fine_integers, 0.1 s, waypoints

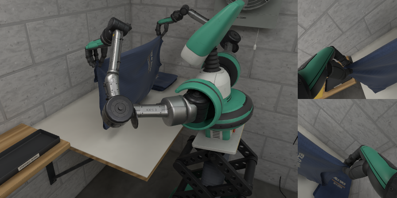R 509 -416 1212, 23 2 -97, 97 11 23, 0, tips 15 37 124, 21 51 126, 5 51 125, -12 47 121, -28 85 110. L 515 208 1214, 17 -4 -98, -99 0 -17, 1, tips 15 -35 125, 21 -51 126, 6 -51 125, -13 -47 122, -28 -48 109. Base. Camera -142 978 1563, 41 -78 -47, -88 -47 1
50880,-41637,121239,19802,22149,2571,0,1545,3699,12377,2147,5122,12594,459,5091,12512,-1210,4712,12146,-2753,8543,10979,51489,20782,121449,-21432,21530,-2251,57,1541,-3534,12466,2137,-5129,12596,624,-5054,12506,-1274,-4697,12184,-2758,-4841,10945,0,0,0

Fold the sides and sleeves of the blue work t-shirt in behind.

50880,-41637,124239,19764,22106,2582,0,2033,7565,10188,1852,2571,11248,498,3991,11895,-1213,4764,12148,-2752,8548,10977,51489,20782,124449,-21325,21428,-2455,0,2077,-7839,10041,1794,-2593,11261,495,-3944,11847,-1271,-4678,12178,-2752,-4837,10945,44,-20,5
